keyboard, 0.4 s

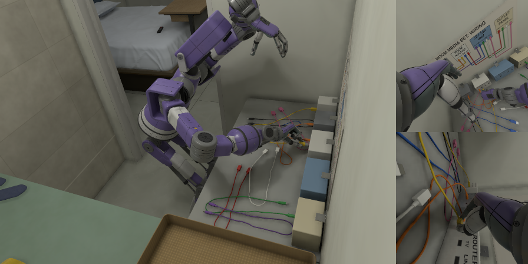R 325 960 1041, 72 66 -22, 39 -11 91, 3, tips 14 35 124, 15 61 125, 7 44 64, -11 42 57. L 194 533 1106, 0 100 0, -92 0 38, 96, tips 15 12 123, 21 -106 124, 4 -106 125, -13 -107 122. Base. Camera 1015, -9 62 78, 99 15 0

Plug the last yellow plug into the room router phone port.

R> d3 r1 s3 j1 x3
